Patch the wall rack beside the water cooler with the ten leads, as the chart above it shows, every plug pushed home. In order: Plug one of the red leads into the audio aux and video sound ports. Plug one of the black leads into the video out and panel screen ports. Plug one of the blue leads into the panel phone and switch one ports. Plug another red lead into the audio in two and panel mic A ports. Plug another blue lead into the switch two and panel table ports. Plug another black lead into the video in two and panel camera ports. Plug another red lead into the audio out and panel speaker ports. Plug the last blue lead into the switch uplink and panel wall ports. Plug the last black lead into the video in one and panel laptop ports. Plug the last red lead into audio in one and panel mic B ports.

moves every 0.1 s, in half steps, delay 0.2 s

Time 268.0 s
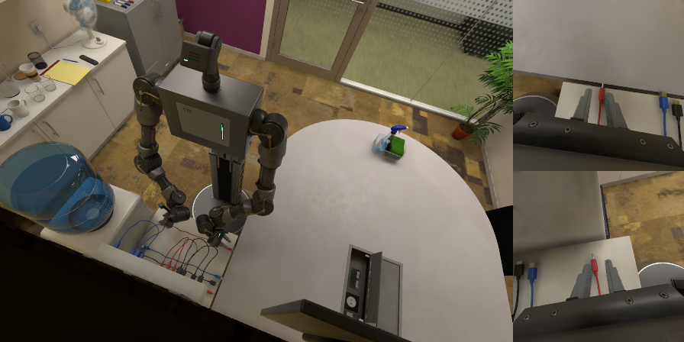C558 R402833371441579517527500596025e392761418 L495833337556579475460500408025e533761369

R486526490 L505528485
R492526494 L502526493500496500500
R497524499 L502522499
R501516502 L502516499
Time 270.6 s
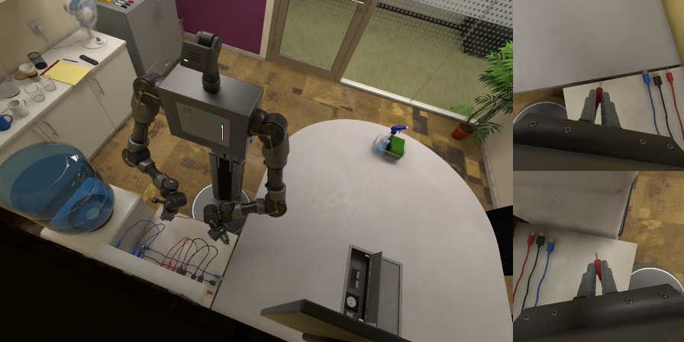C558 R404821370453588492489503599011e376759426 L493821338535586463429498429011e548759367

R518454496493466487500 L484454508501536508500
R516454497496466489500 L483454506502536506500
R518452496496466489500 L486452507502538506500
R517448494496466489500 L483448506502538506500
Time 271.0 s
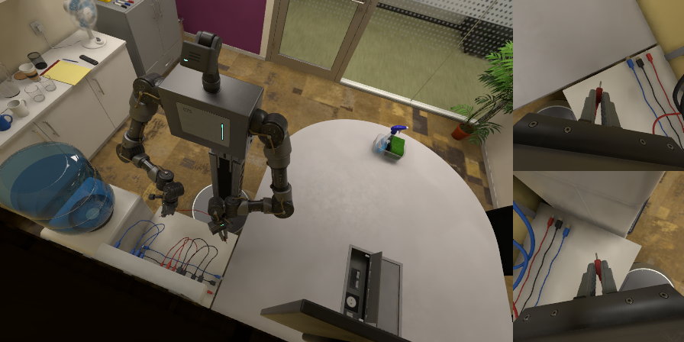C558 R408811369464591478465509593011e369757430 L489811340519588457413494451011e556756365

R516442492495464491500 L483442506501538504500
R518440491494464496500 L480438505499536503500
R517434490494462500500 L478434504496534501500
R518430485492462503500 L477432500494532502500
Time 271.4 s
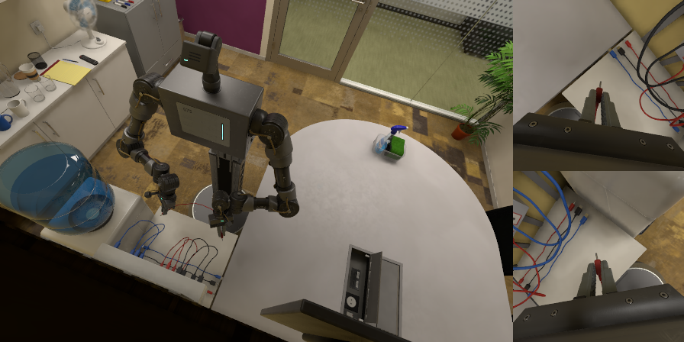C558 R412800368478592467444515581011e367758437 L486800341503589455403492477011e561755366

R517428481491464503500 L476428498492532501500
R517424475489464506500 L473424495489532500500
R515422465488466508500 L471422489487530498500
R509422442490468512500 L466426482487528498500
